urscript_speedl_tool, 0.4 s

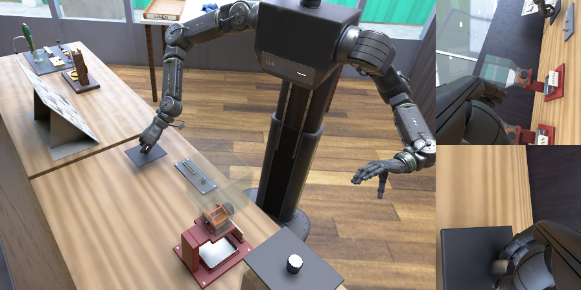R -251 816 925, -48 86 14, -27 1 -96, 17, tips 13 23 104, 19 52 105, 4 52 105, -8 34 48, -18 34 44. L 473 660 608, -47 69 -55, 88 45 -17, 81, tips 13 10 103, 18 -89 104, 3 -90 105, -11 -90 102, -24 -88 86. Camera 880, 3 64 76, 100 -5 0

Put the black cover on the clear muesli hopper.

speedl(in_tool([-0.007, 0.012, -0.036, -0.04, 0.00, -0.07]), a=5) # right
rq_move(248) # right
set_thumb([0.000, 0.000, 0.000]) # right
set_index([0.000, 0.000, 0.000]) # right
set_middle([0.000, 0.000, 0.000]) # right
set_ring([0.000, 0.000, 0.000]) # right
set_little([0.000, 0.000, 0.000]) # right
speedl(in_tool([0.000, 0.000, 0.000, 0.00, 0.00, 0.00]), a=5) # left
rq_move(0) # left
set_thumb([0.000, 0.000, 0.000]) # left
set_index([0.000, 0.000, 0.000]) # left
set_middle([0.000, 0.000, 0.000]) # left
set_ring([0.000, 0.000, 0.000]) # left
set_little([0.000, 0.000, 0.000]) # left
